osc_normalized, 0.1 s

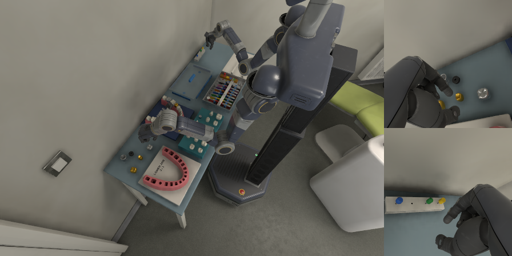R 563 -445 108, 0 -1 -100, 83 -55 0, 10, tips 15 30 125, 15 65 125, 7 44 74, -10 40 66, -21 39 59. L 475 415 174, 0 0 -100, -97 -26 0, 8, tips 15 -31 124, 15 -63 125, 6 -44 75, -10 -40 66, -21 -39 60. Base. Camera 72 751 1025, 25 -48 -84, -88 -47 0

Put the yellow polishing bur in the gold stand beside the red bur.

[0.111, -0.081, -0.021, 0.003, 0.010, 0.032, 0.80, 0.000, 0.000, 0.000, 0.000, 0.000, 0.000, 0.000, 0.000, 0.000, 0.000, 0.000, 0.000, 0.000, 0.000, 0.000, 0.000, 0.000, 0.000, 0.000, 0.000, 0.000, 0.83, 0.000, 0.000, 0.000, 0.000, 0.000, 0.000, 0.000, 0.000, 0.000, 0.000, 0.000, 0.000, 0.000, 0.000, 0.000, 0.000, 0.000, 0.000]
